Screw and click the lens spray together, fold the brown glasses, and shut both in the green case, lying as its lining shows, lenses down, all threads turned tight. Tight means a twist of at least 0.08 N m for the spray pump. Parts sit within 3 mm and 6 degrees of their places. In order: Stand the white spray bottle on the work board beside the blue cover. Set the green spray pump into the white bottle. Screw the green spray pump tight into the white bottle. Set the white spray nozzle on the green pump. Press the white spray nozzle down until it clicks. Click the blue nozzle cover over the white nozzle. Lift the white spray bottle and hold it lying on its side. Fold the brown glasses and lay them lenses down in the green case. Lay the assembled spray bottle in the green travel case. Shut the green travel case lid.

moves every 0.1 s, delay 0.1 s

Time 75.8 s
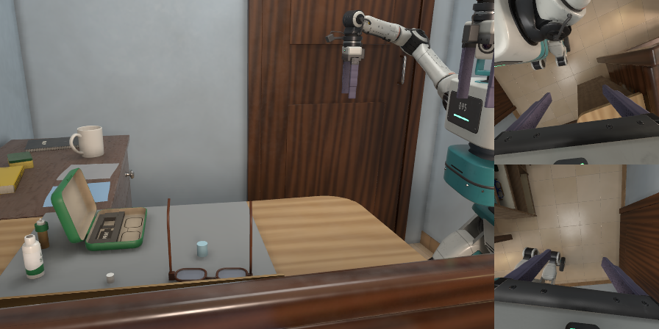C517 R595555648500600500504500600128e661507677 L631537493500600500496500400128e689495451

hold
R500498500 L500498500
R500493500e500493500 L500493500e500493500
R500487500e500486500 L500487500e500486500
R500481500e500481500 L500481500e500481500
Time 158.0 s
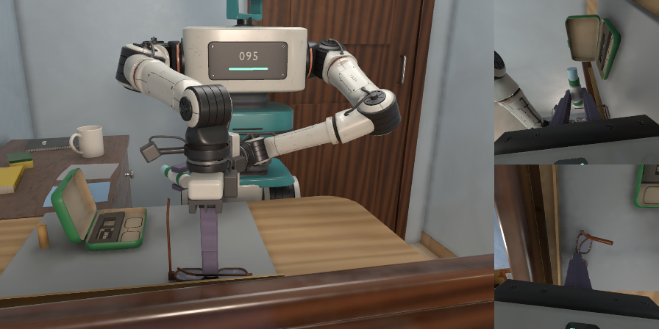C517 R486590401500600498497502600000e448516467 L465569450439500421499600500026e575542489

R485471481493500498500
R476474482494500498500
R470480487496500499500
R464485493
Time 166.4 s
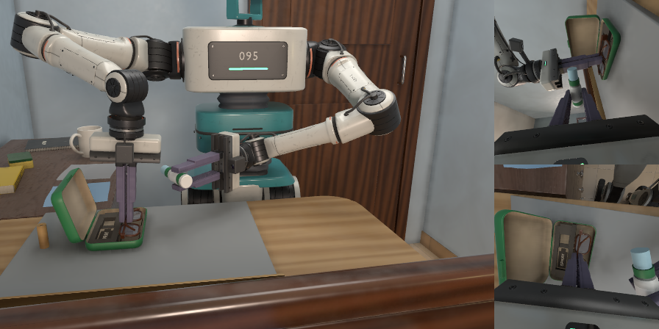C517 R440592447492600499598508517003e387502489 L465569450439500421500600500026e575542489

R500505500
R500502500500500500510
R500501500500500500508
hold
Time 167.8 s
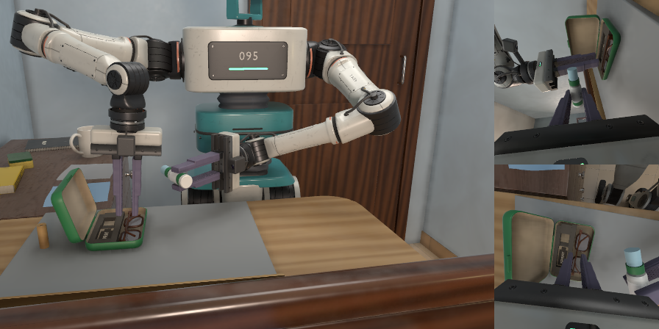C517 R441583448493600499597507523041e386499490 L465569450439500421499600500026e575542489

R511451507501485498500e500482507
R516455510502484498500e503484504
R522464512502483497500e506486500
R528478516501484497500e510489496
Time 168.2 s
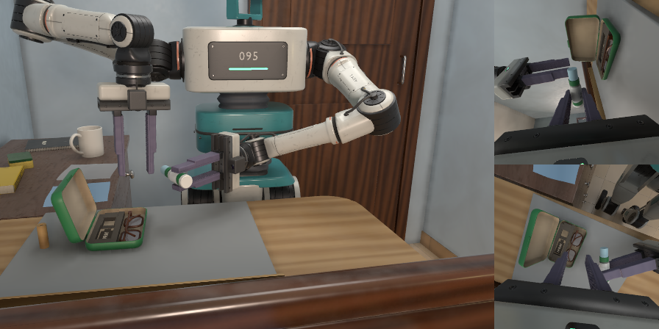C517 R448563452497600499589503546044e387492493 L465569450439500421499600500026e575542489

R532491519501486498500e513491492
R527501516501490498500
R518506510501493499500
R508507505
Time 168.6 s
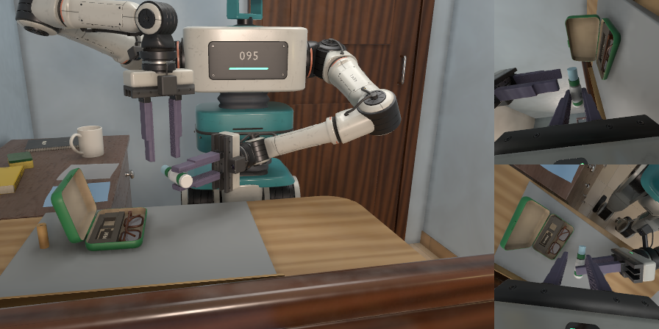C517 R460562459499600500580501560044e391489489 L465569450439500421499600500026e575542489

R502505501
hold
hold
hold
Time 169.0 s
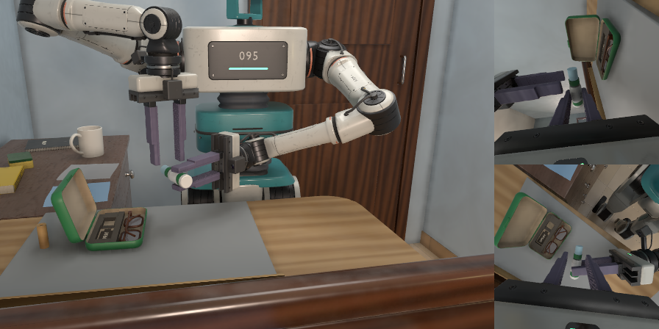C517 R460563459499600500579501561044e392490489 L465569450439500421499600500026e575542489

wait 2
R500503500
R501507501
R501512502500500499500
R501516502
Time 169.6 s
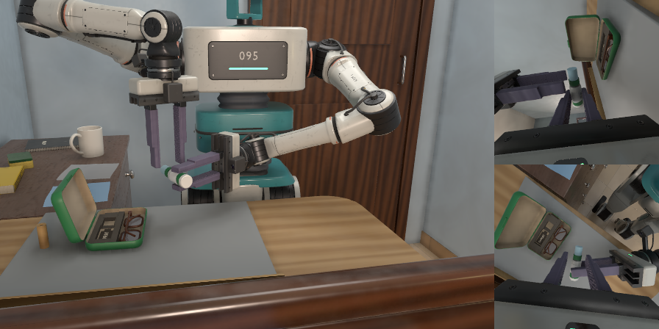C517 R460566460500600500579500561044e391491488 L465569450439500421499600500026e575542489

R501513501
R501508501500501500500
R500504500
R500501500
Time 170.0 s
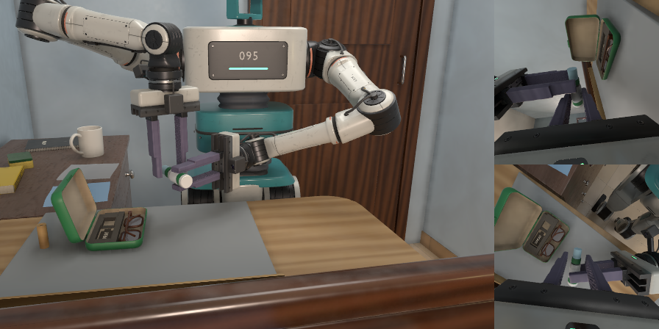C517 R461571460500600500580500560044e391493488 L465569450439500421499600500026e575542489

R500500500
R500500500500500500474
hold
hold
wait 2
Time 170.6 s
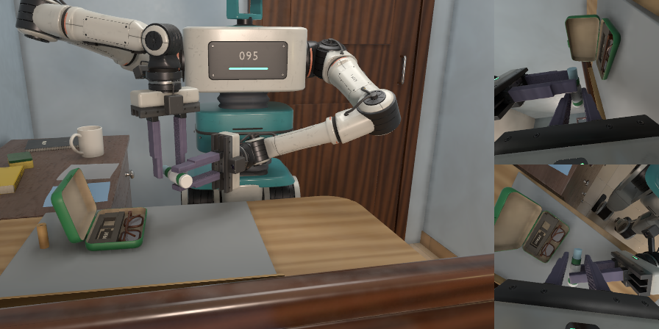C517 R461571460500600500580500560022e391493488 L465569450439500421500600500026e575542489

hold
hold
hold
L500500500500500500524
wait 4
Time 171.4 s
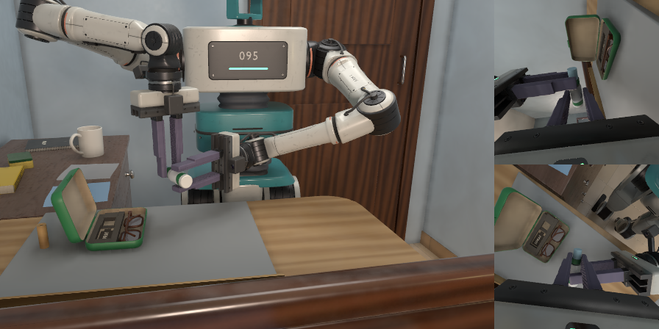C517 R461571460500600500580500560022e391493488 L465569450439500421499600500050e575542489

hold
L502500502
L504500505
R497502499500501500500 L508500511
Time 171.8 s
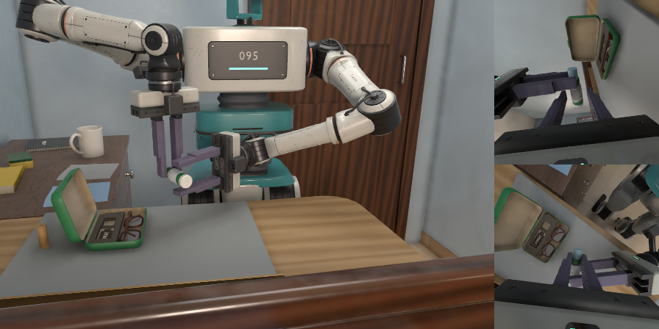C517 R461571460500600500580500560022e391493488 L466569451439500421500600500050e576542489

R490504498500504500500 L514500518
R478508495500510500500 L517500522
R464514491500515500500 L518500523
R455518488500519500500e475513521 L515500519
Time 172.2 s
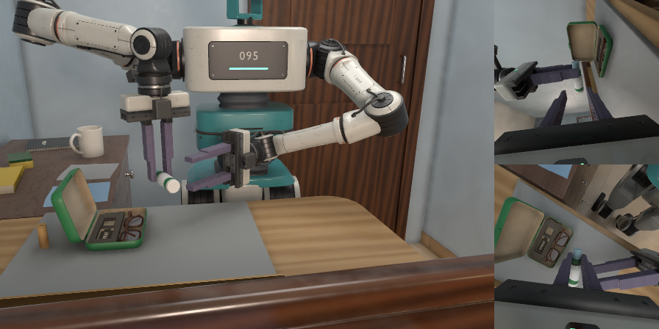C517 R451574458501600500588499548022e385497492 L473569460439500421500600501050e582544491

R451519486500521501500e475514523 L510500513
R455518487500519501500e480514520 L505500507
R464518491500515501500e486511515
R476515493499510501500
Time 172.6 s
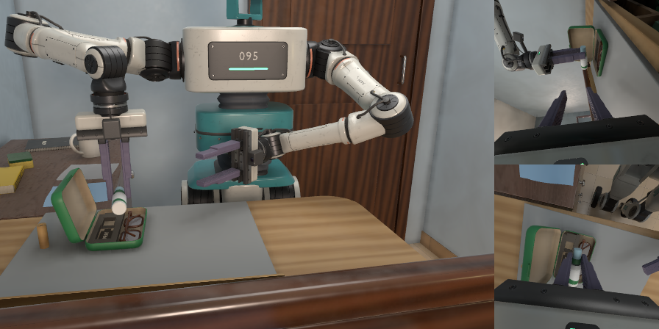C517 R432583453500600500598499522022e376502501 L476569464439500421500600501050e584545492

R489512497499505501500
R496509499
R499506500
hold
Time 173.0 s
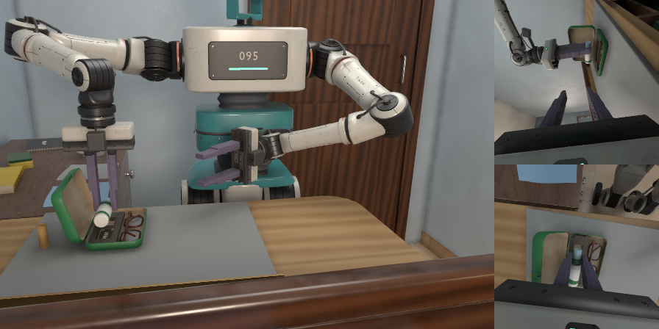C517 R429587452499600500599501517022e375504502 L476569464439500421500600500050e584545492

R501501500
hold
hold
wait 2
R500501500500501499500
